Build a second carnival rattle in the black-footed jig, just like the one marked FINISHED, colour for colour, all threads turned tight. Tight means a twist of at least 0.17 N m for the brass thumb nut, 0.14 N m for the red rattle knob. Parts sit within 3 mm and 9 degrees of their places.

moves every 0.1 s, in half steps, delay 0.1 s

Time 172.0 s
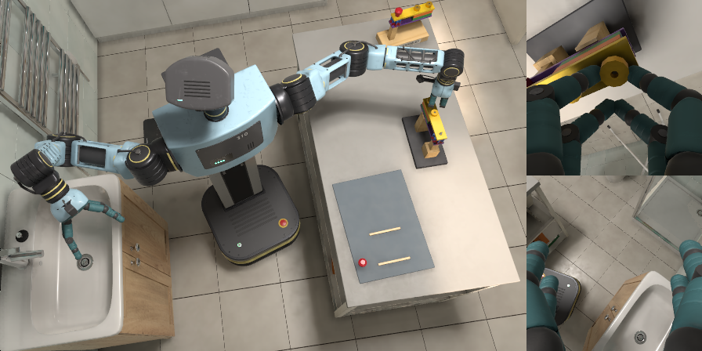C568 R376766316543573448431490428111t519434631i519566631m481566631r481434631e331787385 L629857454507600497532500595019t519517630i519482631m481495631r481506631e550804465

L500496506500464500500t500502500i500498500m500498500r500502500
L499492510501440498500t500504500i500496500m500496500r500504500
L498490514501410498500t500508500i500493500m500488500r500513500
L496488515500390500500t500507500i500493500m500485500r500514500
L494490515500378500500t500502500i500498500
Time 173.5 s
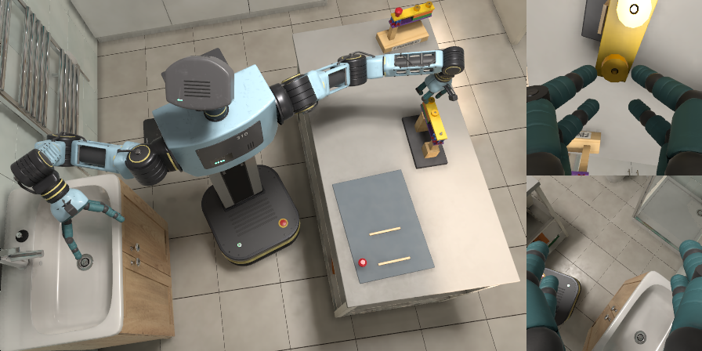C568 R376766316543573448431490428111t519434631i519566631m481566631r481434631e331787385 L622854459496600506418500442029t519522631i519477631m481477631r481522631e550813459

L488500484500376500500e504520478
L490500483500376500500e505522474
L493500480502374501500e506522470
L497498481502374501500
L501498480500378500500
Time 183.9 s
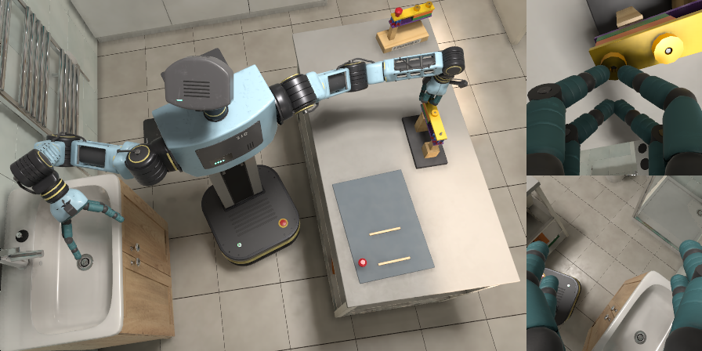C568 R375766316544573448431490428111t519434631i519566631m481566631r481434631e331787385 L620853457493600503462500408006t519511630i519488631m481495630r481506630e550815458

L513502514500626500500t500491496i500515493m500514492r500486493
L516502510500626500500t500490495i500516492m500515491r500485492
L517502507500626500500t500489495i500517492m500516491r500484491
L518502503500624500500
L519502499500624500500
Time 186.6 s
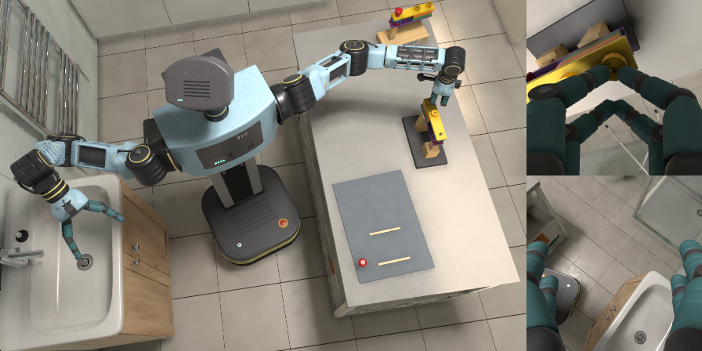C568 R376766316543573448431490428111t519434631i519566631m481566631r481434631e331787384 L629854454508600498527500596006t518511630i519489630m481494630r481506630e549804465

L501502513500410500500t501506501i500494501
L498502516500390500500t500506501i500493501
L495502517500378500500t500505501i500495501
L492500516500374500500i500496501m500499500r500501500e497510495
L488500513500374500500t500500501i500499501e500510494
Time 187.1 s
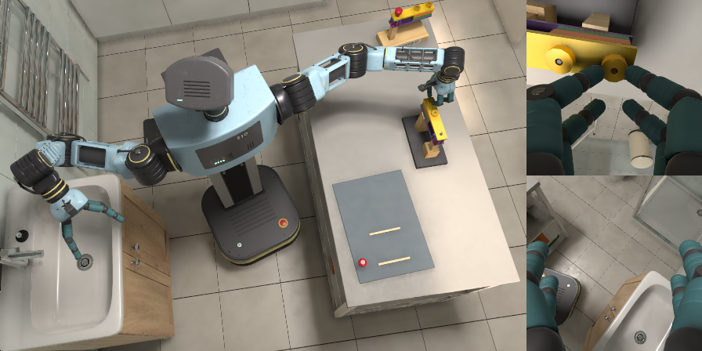C568 R376766316543573448431490428111t519434631i519566631m481566631r481434631e331787384 L629854457507600504452500588019t519518631i519482631m481483631r481517631e549807464

L485498510500374500500t500497499i500504499m500504499r500496499e500510494
L481498508502374501500t500493498i500510497m500509497r500491497
L480498505502374501500t500498499i500502499m500500501r500500501
L481500501502374501500i500499500m500497501r500503501
L480500497500374500500t500502501i500497501
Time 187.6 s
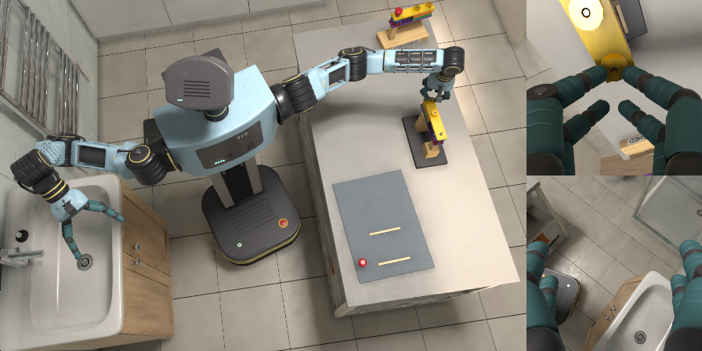C568 R376766316543573448431490428111t519434631i519566631m481566631r481434631e331787384 L625854460501600508400500508012t519514630i519486630m481487630r481513630e550810462

L481500493500372500500i500497502
L482500489500372500500
L485500486502374501500i500498501e504520478
L488500484502374501500i500500499e504518478
L490500483502374501500i500501499
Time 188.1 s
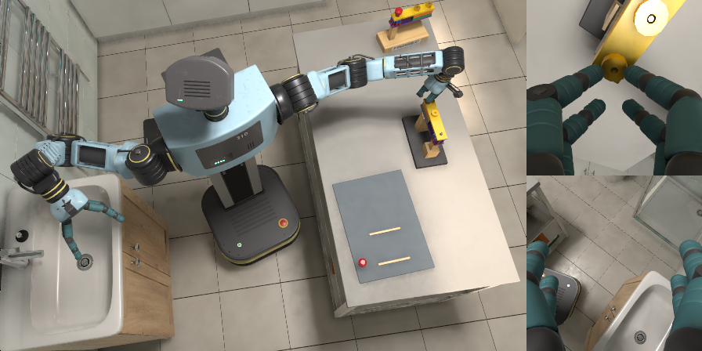C568 R376766316543573448431490428111t519434631i519566631m481566631r481434631e331787384 L621854458493600505440500420018t519516631i519482632m481484631r481516631e550815457

L495500480500374500500
L499500479500374500500i500501500
L501500480500378500500
L502500484502396501500e505514474
L503500488502418501500e504508485
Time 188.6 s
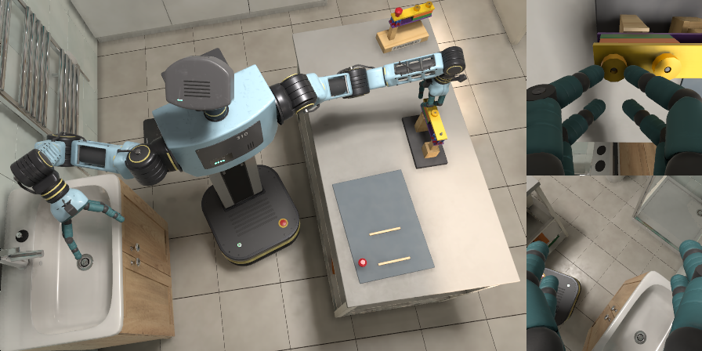C568 R376766316543573448431490428111t519434631i519566631m481566631r481434631e331787385 L621854453493600497532500405017t519516631i519483631m481484631r481516631e551820449

L502500492500452500500
L501500496500478500500
hold
hold
hold
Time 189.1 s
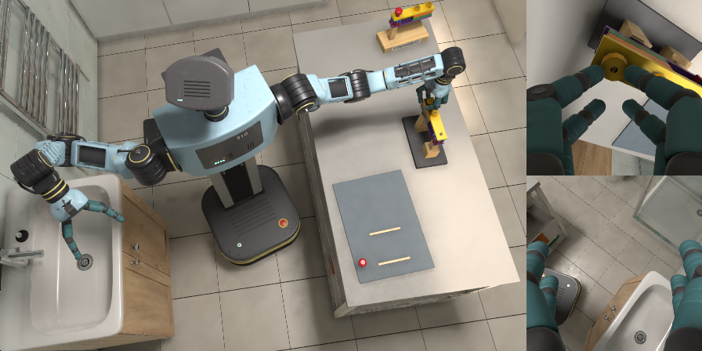C568 R376766316543573448431490428111t519434631i519566631m481566631r481434631e331787385 L621854452493600495558500419017t519516631i519483631m481484631r481516631e552821448

L500500500500502500500m500505500r500495500
L500498500
L500498500500502500500m500505500r500495500
L500498500500504500500m500505500r500495500
L498500501500506500500m500505500r500495500
L498500501500512500500m500505500r500495500
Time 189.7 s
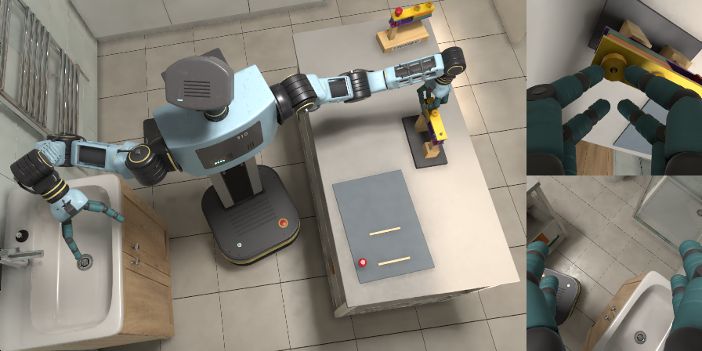C568 R376766316543573448431490428111t519434631i519566631m481566631r481434631e331787384 L621854452493600496557500418017t519516631i519483631m481490631r481510631e552820449

L497500503500532500500m500505500r500495500
L496498507500556500500t500496499i500505499m500504498r500496498
L495500511500584500500t500494498i500509497m500507496r500493496
L496500515500606500500
L497500518500620500500t500495498i500508497m500508496r500492496
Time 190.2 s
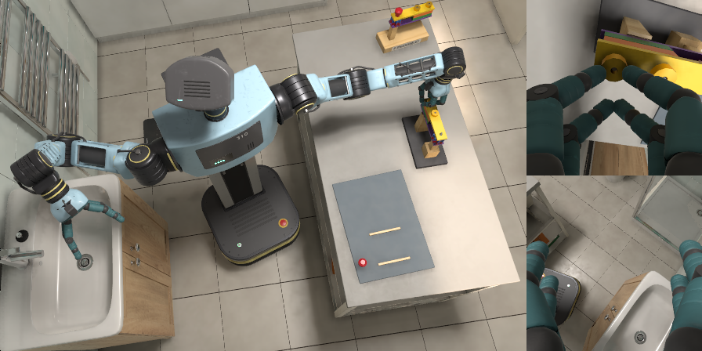C568 R376766316543573448431490428111t519434631i519566631m481566631r481434631e331787384 L620854454492600499520500402008t519512630i519488630m481494630r481506630e551818452

L501500519500624500500t500495499i500508497m500509496r500491496
L506500518499626502500t500495498i500509496m500511495r500489495e493474533
L510500517499626502500t500494498i500510496m500512495r500488495e496470532
L513500514500626500500t500493497i500512495m500513494r500487494
L514502510498624499500t500492497i500513495m500514493r500486493
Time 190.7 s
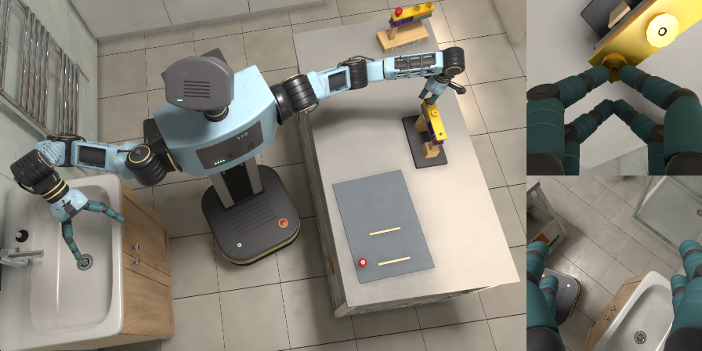C568 R376766316543573448431490428111t519434631i519566631m481566631r481434631e331787384 L622854458494600506430500429008t519512630i519488630m481494630r481505630e550813459

L517500507500626500500i500514494m500515492r500485492
L517500505500626500500t500491496i500515493m500516491r500484491
L518500501500626500500t500490495i500517492m500517490r500483490
L518500496500624500500
L517500492500624500500
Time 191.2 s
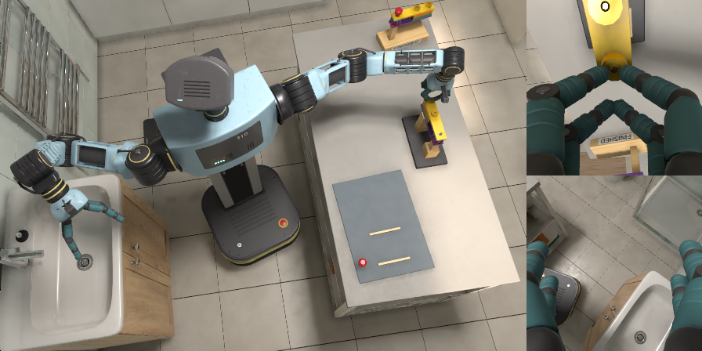C568 R376766316543573448431490428111t519434631i519566631m481566631r481434631e331787384 L626854460502600508402500520008t519512630i519488630m481495630r481505630e549809463

L515500490500626500500
L514500487500626500500e499480512
L510500484500626500500
L507500481500626500500
L503500480500622500500
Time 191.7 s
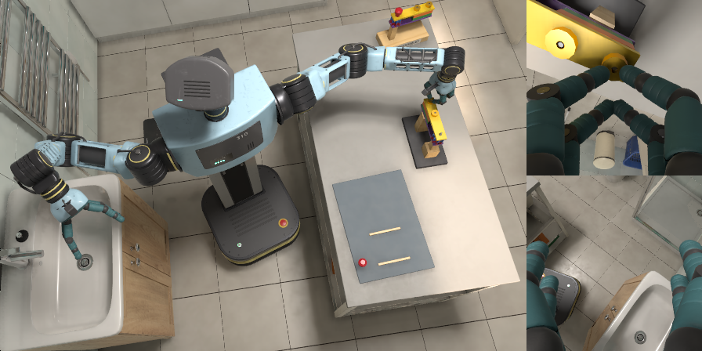C568 R376766316543573448431490428111t519434631i519566631m481566631r481434631e331787384 L629854457507600503463500593008t519512630i519488630m481495630r481505630e550805465

L501500482500608500500
L500500485500588500500
L498500491501556498500
hold
hold
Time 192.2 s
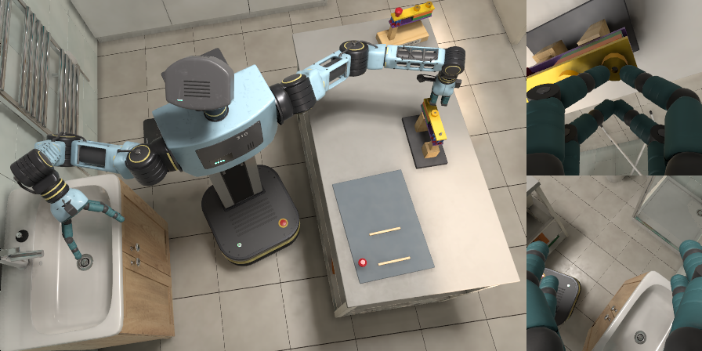C568 R376766316543573448431490428111t519434631i519566631m481566631r481434631e331787384 L629854453508600497531500595008t519512630i519488630m481495630r481505630e549804465

hold
hold
L500500500500494500500t499491496i500514493m500515492r500485492
L499500502500484500500t499496499i500507498m500505497r500495497
L501500504500464500500t500502501i500499500m500493500r500507500
L502500509500440500500t500504501i500495501m500490501r500511501e504498499
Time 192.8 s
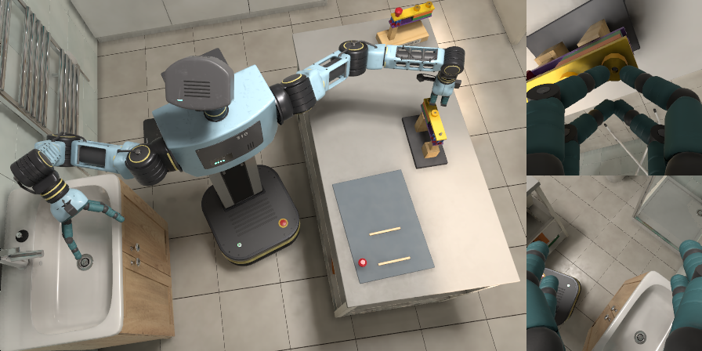C568 R376766316543573448431490428111t519434631i519566631m481566631r481434631e331787384 L629854454508600498526500597008t518512630i519488630m481494630r481506630e549804465

L501500513500412500500t500505501m500491501
L498500516502390501500t500505501i500496501
L493500517500378500500
L490500516500374500500t500500501
L488500513500374500500t500499500
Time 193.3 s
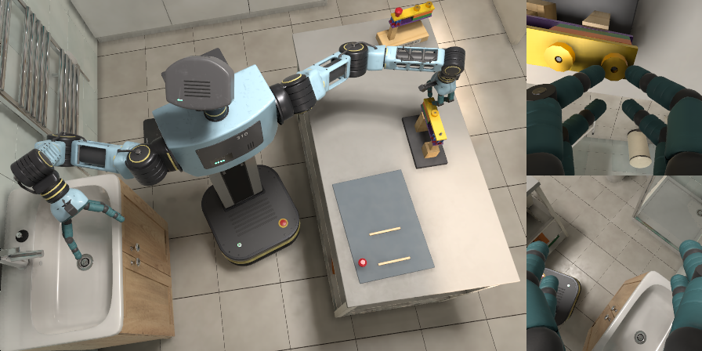C568 R376766316543573448431490428111t519434631i519566631m481566631r481434631e331787384 L629854457507600504451500587018t519518631i519484631m481484631r481516631e549806464

L485500510502374501500
L481500508502374501500e500512492
L481500503500374500500e500512492
L481498501500374500500
L480500497500374500500
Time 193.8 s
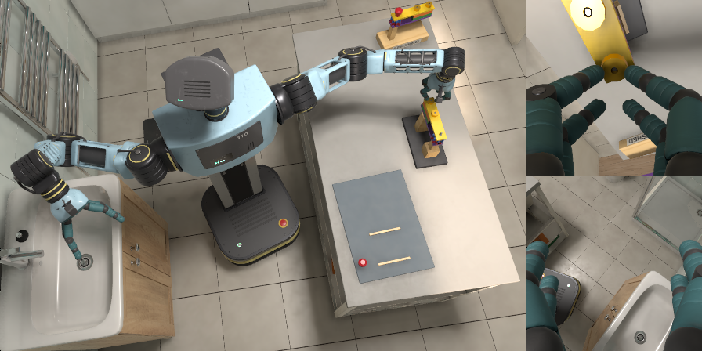C568 R376766316543573448431490428111t519434631i519566631m481566631r481434631e331787385 L625854459500600508400500507017t519517631i519483631m481484631r481516631e550810462

L481500493502374501500
L482500489502374501500
L485500488500374500500
L488500484500374500500e503520480
L491500481500374500500
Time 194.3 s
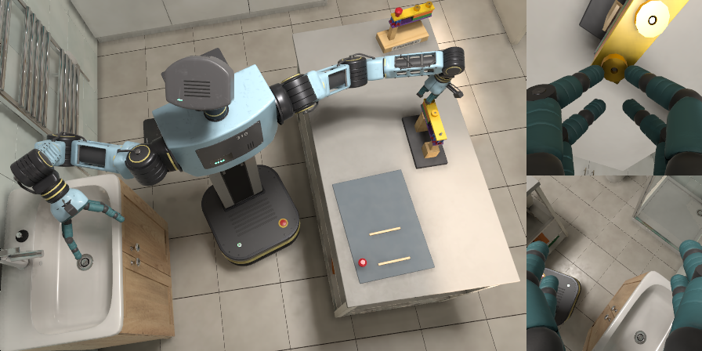C568 R376766316543573448431490428111t519434631i519566631m481566631r481434631e331787385 L621854458494600504440500420017t519517631i519483631m481484631r481516631e550815457

L495498480502374501500
L497498479500374500500
L501500482500378500500i500501500
L502500484500396500500
L503500488501420502500
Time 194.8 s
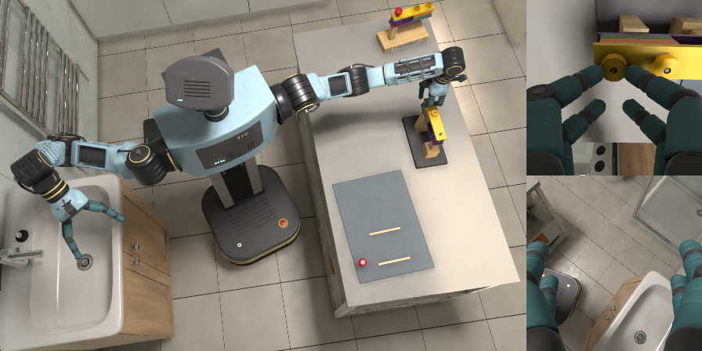C568 R376766316543573448431490428111t519434631i519566631m481566631r481434631e331787384 L621854454493600497533499406017t519517631i519483631m481484631r481516631e551820450

L502500492501452502500
L501500496500478500500
L501500498
hold
hold
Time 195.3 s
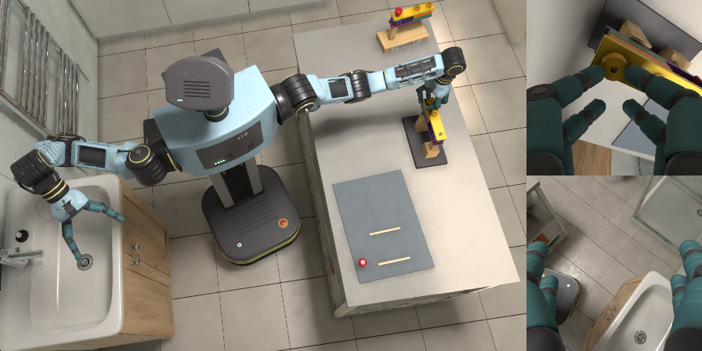C568 R376766316543573448431490428111t519434631i519566631m481566631r481434631e331787384 L621854452493600495559500419017t519517631i519484631m481484631r481516631e552821448

Lt500495500m500505500r500495500
L500500500500502500500
Lt500501500m500505500r500495500
L499500502500504500500m500505500r500495500
L498500501500506500500m500505500r500495500
L498500501500512500500m500505500r500495500e497496510
